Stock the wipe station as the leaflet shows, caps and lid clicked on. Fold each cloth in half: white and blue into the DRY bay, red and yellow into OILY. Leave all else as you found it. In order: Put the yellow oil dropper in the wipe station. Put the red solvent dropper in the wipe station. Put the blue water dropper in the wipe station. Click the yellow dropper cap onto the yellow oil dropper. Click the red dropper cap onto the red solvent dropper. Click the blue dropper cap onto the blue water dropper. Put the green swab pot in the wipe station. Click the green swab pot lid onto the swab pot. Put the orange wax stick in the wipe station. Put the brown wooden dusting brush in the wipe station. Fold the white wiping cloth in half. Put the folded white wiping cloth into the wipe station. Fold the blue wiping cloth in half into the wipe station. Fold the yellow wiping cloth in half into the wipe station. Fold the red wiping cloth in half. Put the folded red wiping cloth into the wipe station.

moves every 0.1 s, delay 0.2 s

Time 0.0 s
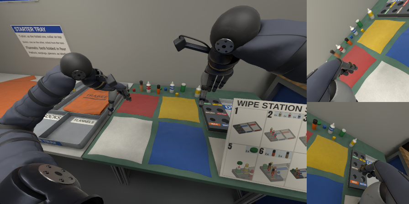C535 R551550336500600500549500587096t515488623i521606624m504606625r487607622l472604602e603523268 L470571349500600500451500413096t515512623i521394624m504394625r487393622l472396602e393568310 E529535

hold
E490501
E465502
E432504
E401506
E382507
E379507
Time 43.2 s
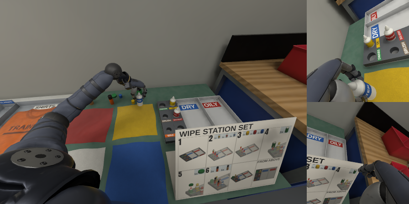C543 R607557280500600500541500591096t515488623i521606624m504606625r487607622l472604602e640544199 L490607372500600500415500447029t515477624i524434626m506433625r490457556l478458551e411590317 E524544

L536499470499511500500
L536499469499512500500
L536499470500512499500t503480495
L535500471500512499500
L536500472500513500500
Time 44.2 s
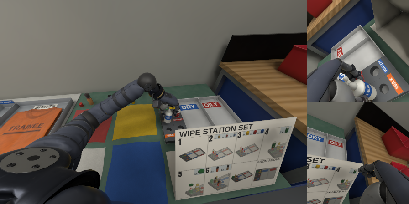C543 R607557280500600500541500591096t515488623i521606624m504606625r487607622l472604602e640544199 L531608342500600500401500483029t516477624i524434626m506433625r490457556l478458551e441598326 E524544

L526506494
L516511496
L508516498
L503515499
L500510500
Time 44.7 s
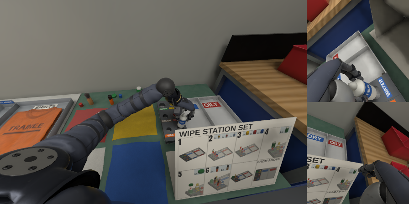C543 R607557280500600500541500591096t515488623i521606624m504606625r487607622l472604602e640544199 L544612338499600500401499483029t516477624i524434626m506433625r490457556l478458551e451601326 E524544

L499505500
hold
hold
hold
L500500500
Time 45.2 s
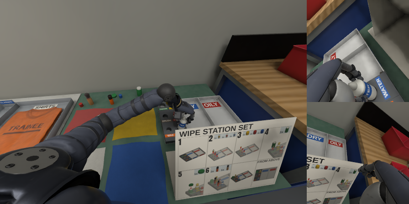C543 R607557280500600500541500591096t515488623i521606624m504606625r487607622l472604602e640544199 L545616338500600500401500483029t516477624i524434626m506433625r490457556l478458551e450602325 E524544

L500501500
L500503500
L500504500
L500505500
L499505500t501480495i498512496
L499505500
L500505500
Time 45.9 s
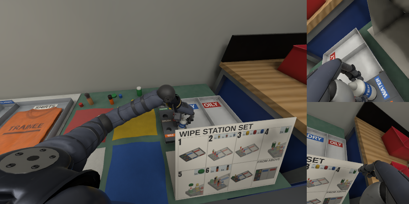C543 R607557280500600500541500591096t515488623i521606624m504606625r487607622l472604602e640544199 L545618338500600500401500483029t516477624i524434626m506433625r490457556l478458551e450603324 E524544

L500506500
L500506500
L500505500
L500505500
L500505500
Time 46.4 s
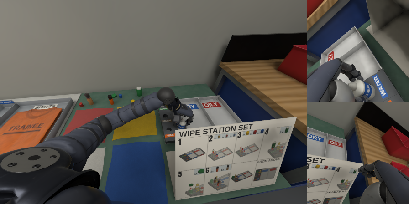C543 R607557280500600500541500591096t515488623i521606624m504606625r487607622l472604602e640544199 L545621338500600500401500483029t516477624i524434625m506434625r490457556l478458551e449604323 E524544

L500505499
L499504499
L499502500
hold
hold
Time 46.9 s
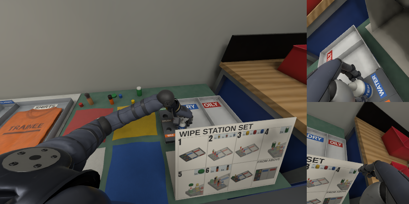C543 R607557280500600500541500591096t515488623i521606624m504606625r487607622l472604602e640544199 L545624338500600500401500483029t516477624i524434625m506434625r490457556l478458551e448605323 E524544

L500500500t502484497i498509498m500506498
Lt500495499i499503499m500502499
Lt500501500i500499500m500499500
Lt500502500i500498500m500498500
Lt500503500i500497500m500497500
Lt500504500i500496500m500496500
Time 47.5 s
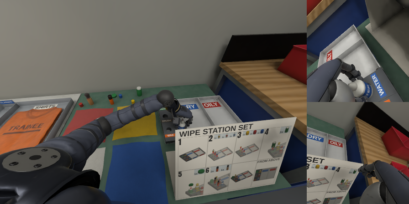C543 R607557280500600500541500591096t515488623i521606624m504606625r487607622l472604602e640544199 L545624338500600500401500483032t516479624i524432626m506432625r490457556l478458551e448605323 E524544

Lt500509500i500488500m500489500r500502504l500502504
Lt500506500r500501504l500501503
Lm500492500r500502507l501502506
Ll500501503
Lr500500504l500500503
Lr500500502l500500502
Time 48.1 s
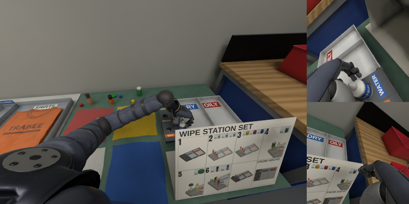C543 R607557280500600500541500591096t515488623i521606624m504606625r487607622l472604602e640544199 L545624338500600500401500483052t515487624i524420626m507420625r490459561l478460555e448605323 E524544

Lr500500502
hold
Lr500500502l500500501
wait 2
L500494500t500498500i500501500l501501501
L500487500t500493500i500504500m500503500r500500499l501501500
L500480500t499496500r500501500l501501501
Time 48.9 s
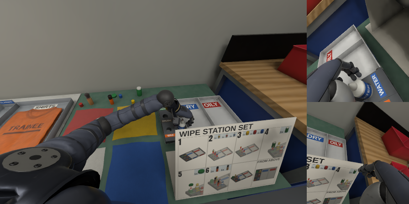C543 R607557280500600500541500591096t515488623i521606624m504606625r487607622l472604602e640544199 L545624338500600500401500483053t516487624i524420626m507420625r490459566l478460559e449605323 E524544

L500475500t500495500
L498469501t500489498i499506499m500506499r500500498l500499498
L494466503t500498500i500502500m500501500r500499500l500499500
L482473509500498500500t500503500i500499500r500499500
L469482515500496500500r500500501
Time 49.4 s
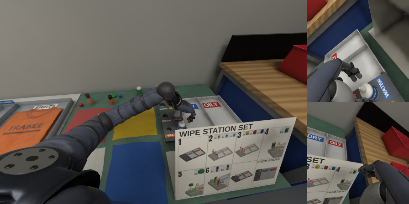C543 R607557280500600500541500591096t515488623i521606624m504606625r487607622l472604602e640544199 L544610339500600500401500483037t515477624i523426625m507425625r490460565l479461558e451599328 E524544

L462491519499495500500i500498500
L460496520499495500500t500501500
L461500522500496500500
L463502524500495500500
L467503524500491501500
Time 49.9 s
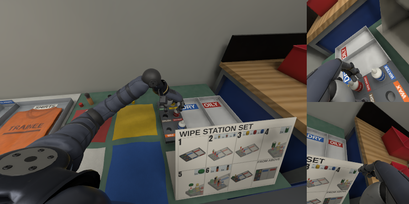C543 R607557280500600500541500591096t515488623i521606624m504606625r487607622l472604602e640544199 L526603348500600500403500475044t515483624i524424625m507424625r490460566l479460559e435595327 E524544

L470504523500486501500
L470506525500484500500
L468507528500485500500
L467507530500485500500
L467507530500485500500e485499491
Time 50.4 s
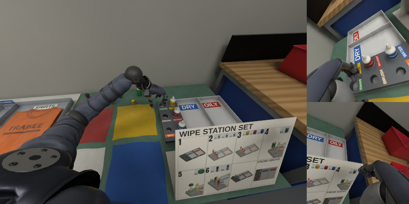C543 R607557280500600500541500591096t515488623i521606624m504606625r487607622l472604602e640544199 L508606362500600500411500455044t515482624i524424625m507424625r490460566l479460559e421593322 E524544

L468507530500485501500
L468508530500485501500
L467507530501485500500
L467507529501484500500
L468507529500484501500
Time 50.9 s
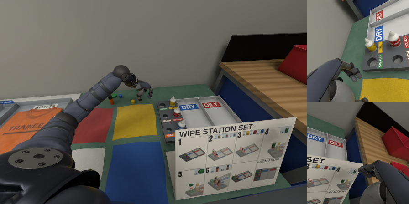C543 R607557280500600500541500591096t515488623i521606624m504606625r487607622l472604602e640544199 L490610378500600499427499431044t515482624i524424625m507424625r490460566l479460559e413592318 E524544

L470508528500485500500
L475510523501486500500
L480514518501487501500
L484520514501492501500
L488527510
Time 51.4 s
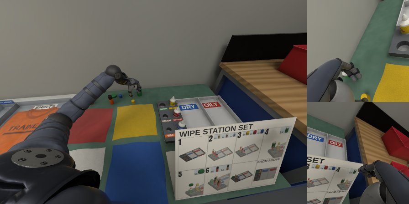C543 R607557280500600500541500591096t515488623i521606624m504606625r487607622l472604602e640544199 L474615393500600500450500413044t515482624i524424625m507424625r490460566l479460559e411591316 E524544

L493529506500500500500
L497527503
L499523501
L500519499
L501514499
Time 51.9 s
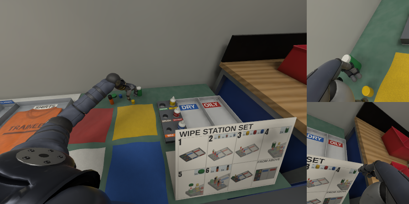C543 R607557280500600500541500591096t515488623i521606624m504606625r487607622l472604602e640544199 L469629397500600500454500411044t515482624i524424625m507424625r490460566l479460559e411595313 E524544

L500510500
L500505500
hold
hold
Lt500496500i500504500m500504500
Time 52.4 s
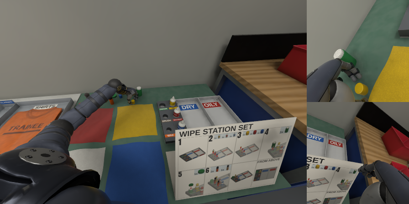C543 R607557280500600500541500591096t515488623i521606624m504606625r487607622l472604602e640544199 L470635397500600500454500411044t515482624i524424625m507424625r490460566l479460559e411597312 E524544

Lt500495500i500505500
Li500505500m500504500
Lt500496500i500505500m500504500
Lt500497500i500505500m500504500
Lt500497500i500505500m500504500
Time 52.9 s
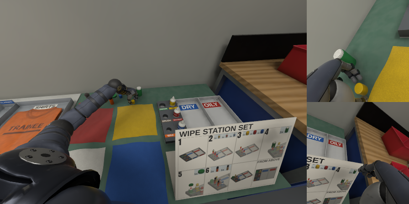C543 R607557280500600500541500591096t515488623i521606624m504606625r487607622l472604602e640544199 L470635397500600500454500411034t515478624i524429625m507428625r490460566l479460559e411597312 E524544

Lt500497500i500505500m500504500
Lt500497500i500505500m500504500
Lt500496500i500505500m500504500
Li500506500m500504500
Lt499496500i500506500m500504500
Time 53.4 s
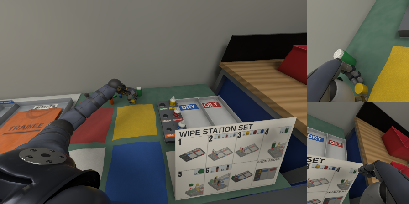C543 R607557280500600500541500591096t515488623i521606624m504606625r487607622l472604602e640544199 L470634397500600500454500411023t516473624i524437626m506434625r490460566l479460559e411597312 E524544

Lt499496500i500506500m500504500
Lt500501500i500500499m500504500
Lt501495499i499504499m500502500
Lt502483495i498509497m499506497r500500498l500500498
Lt503472490i498514495m499510495r500500497
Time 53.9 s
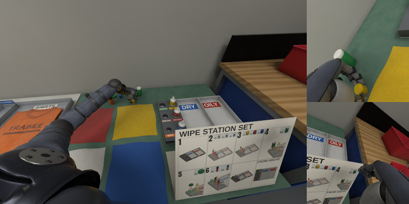C543 R607557280500600500541500591096t515488623i521606624m504606625r487607622l472604602e640544199 L470634397500600500454500411018t515473625i524441625m507439625r490460566l479460559e411597312 E524544

Lt502478493i498511496m499508496l501500497
Li498512496m500509496r500500497
Li497511496r500500497l501499498
Ll500500498
Lt502479493r500500497l500500498
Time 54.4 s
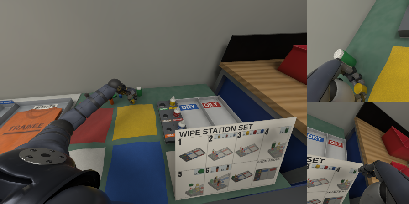C543 R607557280500600500541500591096t515488623i521606624m504606625r487607622l472604602e640544199 L470634397500600500454500411014t515470624i524443626m506439625r490460562l479460556e411597312 E524544

L500499500
L500494500r500500497l500500498
L500487500
L503480499
L507476498r499499498l500499498
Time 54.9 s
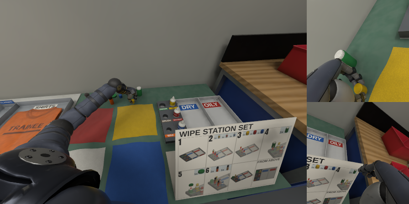C543 R607557280500600500541500591096t515488623i521606624m504606625r487607622l472604602e640544199 L470632397500600500454500411014t515470624i524443626m506439625r491460558l479460553e411596313 E524544

L516474497500501500500
L525474494500502500500
L533474492500503500500
L537475492500503500500r500498499l500499500
L538476491500503500500
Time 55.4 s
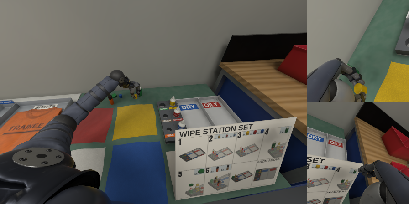C543 R607557280500600500541500591096t515488623i521606624m504606625r487607622l472604602e640544199 L480618394500600500452500413014t515470624i524443626m506439625r490459556l478459551e416594318 E524544

L539476491500503500500
L540478491500504500500
L541481492500504500500
L542485493500503500500
L543488494500503500500
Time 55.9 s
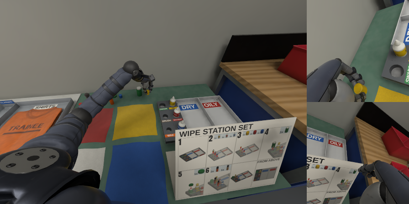C543 R607557280500600500541500591096t515488623i521606624m504606625r487607622l472604602e640544199 L502606390500600500446500416014t515470624i524443626m506439625r490457556l478458551e431593327 E524544

L544493495500503500500
L544497496500503499500
L541499496
L537499497500502500500
L532500497500503500500
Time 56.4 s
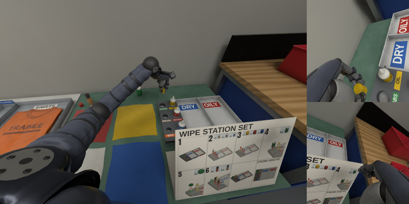C543 R607557280500600500541500591096t515488623i521606624m504606625r487607622l472604602e640544199 L526602387500600500442500419014t515470624i524443626m506439625r490457556l478458551e450591332 E524544

L527503498
L519508499
L511513499501501500500
L504513499
L501511500
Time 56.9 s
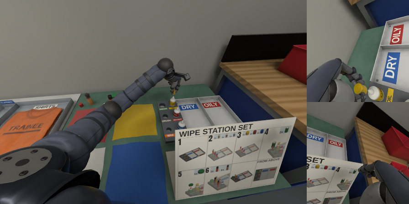C543 R607557280500600500541500591096t515488623i521606624m504606625r487607622l472604602e640544199 L539605386500600500439500421014t515470624i524443626m506439625r490457556l478458551e460591333 E524544

L499506500
hold
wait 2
L500500500
L500501500
L500503500
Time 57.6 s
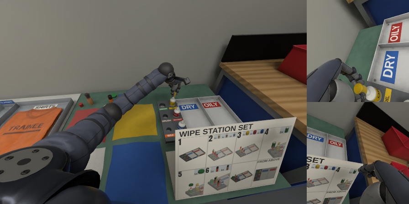C543 R607557280500600500541500591096t515488623i521606624m504606625r487607622l472604602e640544199 L539608386500600500439500421014t515470624i524443626m506439625r490457556l478458551e459593332 E524544

L500504499
L500504500
L500504500
L500504500
L500504500
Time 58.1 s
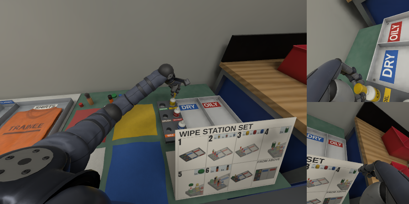C543 R607557280500600500541500591096t515488623i521606624m504606625r487607622l472604602e640544199 L539610386500600500439500421014t515470624i524443626m506439625r490457556l478458551e459593331 E524544

L500504500
L500504500
L500504500
L500504500
L500504499
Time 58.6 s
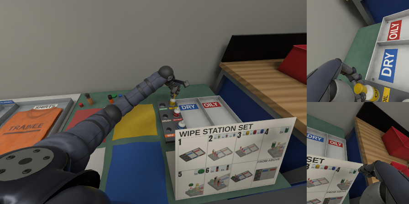C543 R607557280500600500541500591096t515488623i521606624m504606625r487607622l472604602e640544199 L539613386500600500439500421014t515470624i524443626m506439625r490457556l478458551e459594331 E524544

L500504499
L499504500
L499505500t503477492i498512495m499510495
L500506500t504475491i497513495m499511495
L500508501t504472489i497514494m499513494
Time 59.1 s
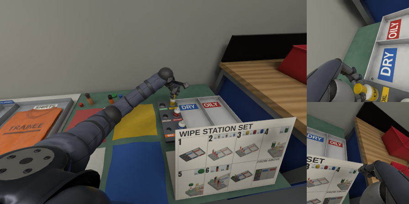C543 R607557280500600500541500591096t515488623i521606624m504606625r487607622l472604602e640544199 L539614386500600501439501421014t515470624i524443625m506439625r490457556l478458551e459595331 E524544

Lt504470488
hold
L499507501i497514494
hold
hold
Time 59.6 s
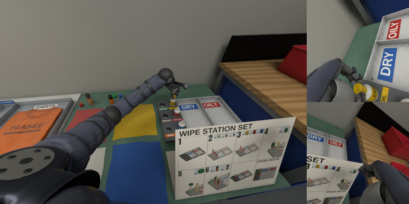C543 R607557280500600500541500591096t515488623i521606624m504606625r487607622l472604602e640544199 L539614386500600501439501421013t515470624i524443625m505439624r490457556l478458551e459595331 E524544

L499505500
L499503501
L500501501
L500499501
L500498500
L500496500t504474491i497513495m500512495
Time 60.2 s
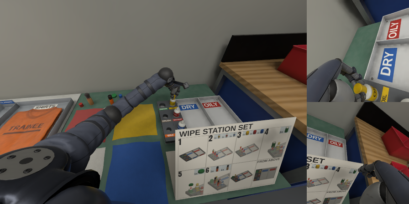C543 R607557280500600500541500591096t515488623i521606624m504606625r487607622l472604602e640544199 L539614386500600500439500421013t515469624i524443625m505439625r490457556l478458551e459595330 E524544

Lt503480493i497511496m500509496
hold
hold
hold
L499501500
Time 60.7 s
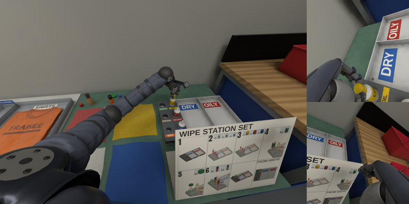C543 R607557280500600500541500591096t515488623i521606624m504606625r487607622l472604602e640544199 L539613386500600500439500421014t515470624i523442626m506439625r490457556l478458551e459595331 E524544

L499502500
L500503500
L500503500
L500502499t501479493m500510496
hold
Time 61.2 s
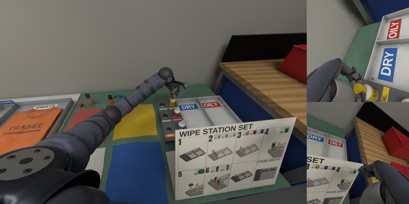C543 R607557280500600500541500591096t515488623i521606624m504606625r487607622l472604602e640544199 L539614386500600501439500421014t515470624i523442626m505439625r490457556l478458551e459595330 E524544

Lt502475491i498514494m500511495
Lt503472489i498515494m500513494
Lt502478492i498512495m500510495
Lt501492498i499503499m500503499
Lt500501500i499498500m499499500
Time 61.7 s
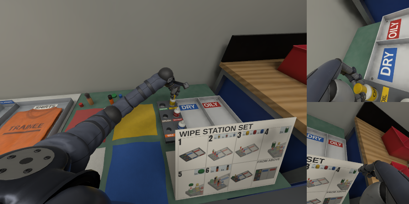C543 R607557280500600500541500591096t515488623i521606624m504606625r487607622l472604602e640544199 L539614386500600501439501421014t515470624i524443625m506439625r490457556l478458551e459595330 E524544

Lt500502500i499497500m499498500
Lt500503500i500496500m500497500
Lt500504500i500496500m500496500
Lt501511500i500485500m501488500r500500503l501502502
Li500485500m500488500r500501504l500501502
Lt500507500r500502507l501502506
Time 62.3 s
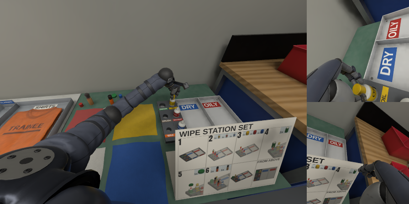C543 R607557280500600500541500591096t515488623i521606624m504606625r487607622l472604602e640544199 L539615386500600500439500421023t514474624i523438625m506435625r490457556l478458551e459595330 E524544

Lm500497500r500501504l500501503
Li500499500r500500504l501502503
Lr500500502l501501503
Lr500500502
Lr500500502
Lr500500502
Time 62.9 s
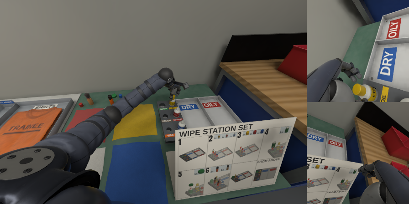C543 R607557280500600500541500591096t515488623i521606624m504606625r487607622l472604602e640544199 L539614386500600500439500421044t515483624i523424626m506424625r490459564l479461559e459595330 E524544

Ll500499501
Lr500501501
L500499500
L500494500
L499487500
L497480499e498489506
L492477499
L479480499500499500500
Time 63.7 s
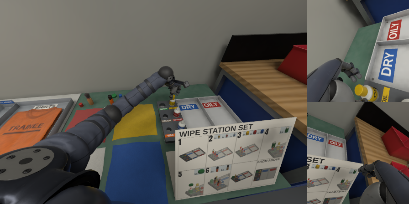C543 R607557280500600500541500591096t515488623i521606624m504606625r487607622l472604602e640544199 L539611386500600500439500421044t515483624i523424626m506424625r490460566l479461560e459593332 E524544

L466487498500497500500
L458494497500496500500
L454498497500496500500
L453499497499497500500
L454500497499497500500
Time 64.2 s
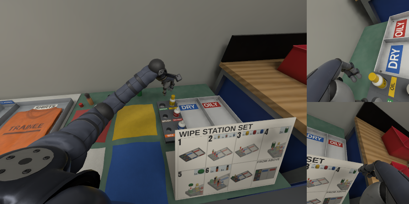C543 R607557280500600500541500591096t515488623i521606624m504606625r487607622l472604602e640544199 L523603385500600501443501418044t515483624i523424626m506424625r490460566l479461560e444593330 E524544

L454500497500496500500
L453499497500496500500
L453499497499496500500
L453499497499496500500
L453500497500497501500
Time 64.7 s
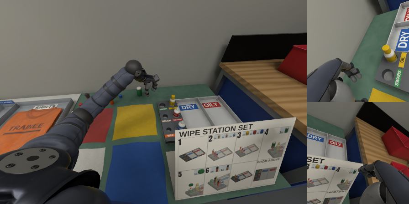C543 R607557280500600500541500591096t515488623i521606624m504606625r487607622l472604602e640544199 L497603383500600501449501414044t515483624i523424626m506424625r490460566l479461560e422593323 E524544

L453500497500497501500
L453499497499496500500
L453499497499496500500
L453500497500496500500
L453500497500496500500
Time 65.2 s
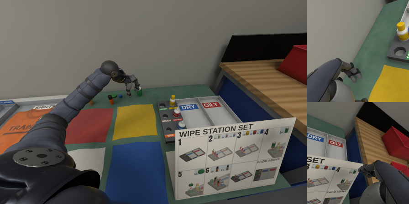C543 R607557280500600500541500591096t515488623i521606624m504606625r487607622l472604602e640544199 L471603381500600500455500411044t515483624i523424626m506424625r490460566l479461560e402587311 E524544

L453499497500496500500
L453499498500496500500
L454500499499496501500
L454501500499496501500
L453502502500496500500
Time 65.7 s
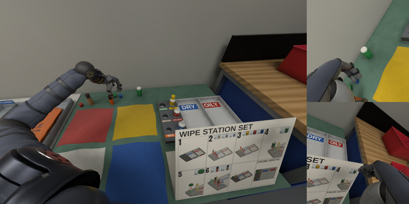C543 R607557280500600500541500591096t515488623i521606624m504606625r487607622l472604602e640544199 L445602380500600501462501408044t515483624i523424626m506424625r490460566l479461560e387577296 E524544

L452502503500496500500
L453502504499497501500
L453503505499497501500
L454503507500496501500
L454503508500496501500
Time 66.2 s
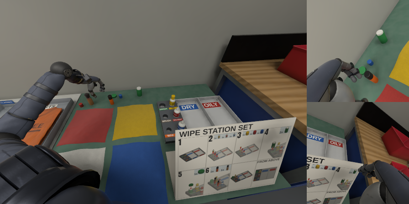C543 R607557280500600500541500591096t515488623i521606624m504606625r487607622l472604602e640544199 L419603382500600500468500405044t515483624i523424626m506424625r490460566l479461560e386584289 E524544

L454504508500496500500
L454504508500496500500
L454504509500496501500
L457506509500497501500
L465517507500497501500
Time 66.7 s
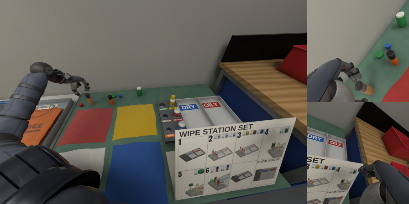C543 R607557280500600500541500591096t515488623i521606624m504606625r487607622l472604602e640544199 L393605386501600500475500403044t515483624i523424626m506424625r490460566l479461560e386583289 E524544

L475530505
L487536503
L497537501
L500534500
L501530500e503510497
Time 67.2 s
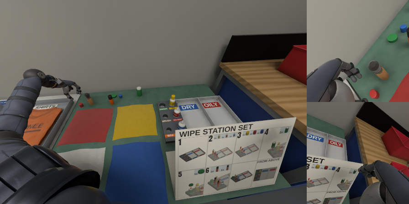C543 R607557280500600500541500591096t515488623i521606624m504606625r487607622l472604602e640544199 L379619389500600500478500402044t515483624i523424626m506424625r490460566l479461560e388586290 E524544

L501524500
L500520499
L500515500
L500511500
L500506500
